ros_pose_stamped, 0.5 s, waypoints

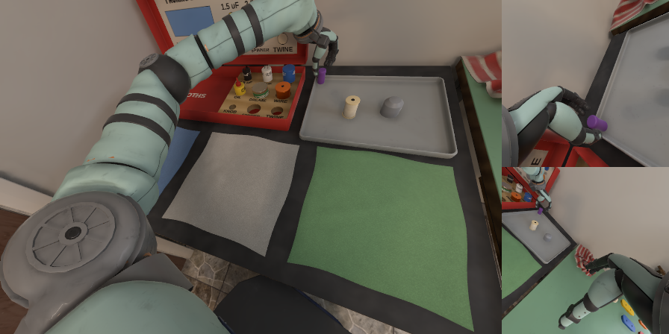R 477 -203 272, 0 0 -100, 96 29 0, 81, tips 13 -10 103, 18 89 104, 3 90 105. L 720 250 51, 0 0 -100, -97 23 0, 37, tips 12 -14 105, 17 -64 105, 4 -64 106. Base. Head 38 42. Camera 227 52 384, 33 46 -83, 58 -79 -20
right_pose: {position: {x: 0.4772, y: -0.2034, z: 0.2721}, orientation: {x: 0.597, y: 0.802, z: 0.000, w: 0.001}}
right_gripper: {position: 0.0806}
right_thumb: {thumb_x: 0.0126, thumb_y: -0.0103, thumb_z: 0.1033}
right_index: {index_x: 0.0178, index_y: 0.0890, index_z: 0.1043}
right_middle: {middle_x: 0.0034, middle_y: 0.0896, middle_z: 0.1053}
left_pose: {position: {x: 0.7203, y: 0.2497, z: 0.0509}, orientation: {x: 0.619, y: -0.785, z: 0.000, w: 0.001}}
left_gripper: {position: 0.0374}
left_thumb: {thumb_x: 0.0124, thumb_y: -0.0142, thumb_z: 0.1048}
left_index: {index_x: 0.0174, index_y: -0.0642, index_z: 0.1050}
left_middle: {middle_x: 0.0035, middle_y: -0.0642, middle_z: 0.1055}
base: {forward: 0.0000, left: 0.0000, turn_left: 0.000}
head: {pan: 0.662, tilt: 0.734}

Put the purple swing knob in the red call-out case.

right_pose: {position: {x: 0.4771, y: -0.2035, z: 0.2721}, orientation: {x: 0.597, y: 0.802, z: 0.000, w: 0.000}}
left_pose: {position: {x: 0.7200, y: 0.2501, z: 0.0368}, orientation: {x: 0.620, y: -0.785, z: 0.000, w: 0.000}}
left_gripper: {position: 0.0322}
left_thumb: {thumb_x: 0.0124, thumb_y: -0.0192, thumb_z: 0.1048}
left_index: {index_x: 0.0174, index_y: -0.0622, index_z: 0.1060}
left_middle: {middle_x: 0.0035, middle_y: -0.0612, middle_z: 0.1055}
head: {pan: 0.664, tilt: 0.731}
